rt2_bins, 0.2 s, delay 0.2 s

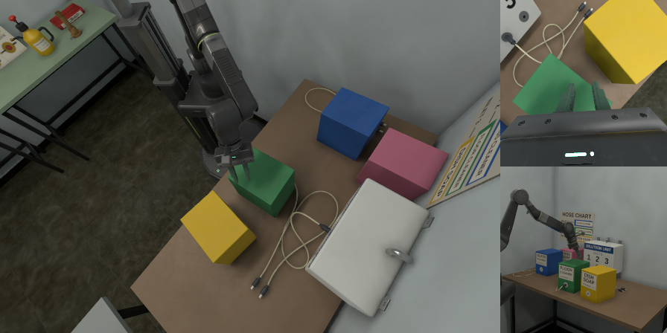R 320 -538 259, 12 -41 -90, -96 -28 0, 29. Base. Camera 505 -791 946, -21 39 -90, 97 15 -17

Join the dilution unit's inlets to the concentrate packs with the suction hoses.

0 128 127 127 128 128 128 187 131 83 128
